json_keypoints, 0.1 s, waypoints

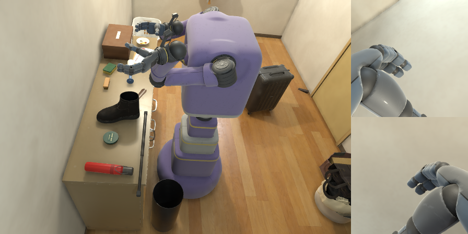R 396 41 1367, 33 93 14, 94 -34 0, 83, tips 17 -11 104, 26 92 107, 7 92 107. L 448 414 1477, 99 -8 13, -11 -96 24, 83, tips 17 11 104, 26 -92 107, 7 -92 107. Camera 333 1124 1985, -8 -66 -75, -99 1 11
{"right": {"points": [356.5, -71.0, 1350.3, 348.2, 58.2, 1367.4, 444.8, 23.7, 1367.1], "thumb": [16.7, -10.8, 104.2], "index": [26.3, 91.7, 106.6], "middle": [7.2, 91.7, 106.6]}, "left": {"points": [329.3, 424.4, 1462.1, 442.2, 364.9, 1489.7, 453.7, 463.9, 1465.1], "thumb": [16.7, 10.8, 104.2], "index": [26.3, -91.8, 106.6], "middle": [7.2, -91.8, 106.6]}}

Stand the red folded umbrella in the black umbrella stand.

{"right": {"points": [355.6, -71.8, 1350.6, 347.1, 57.3, 1367.8, 443.8, 22.8, 1367.9]}, "left": {"points": [327.8, 426.3, 1449.7, 440.7, 367.6, 1477.3, 452.0, 464.9, 1453.2], "thumb": [16.8, 5.8, 105.2], "index": [26.3, -85.8, 106.6], "middle": [7.2, -85.8, 106.6]}}
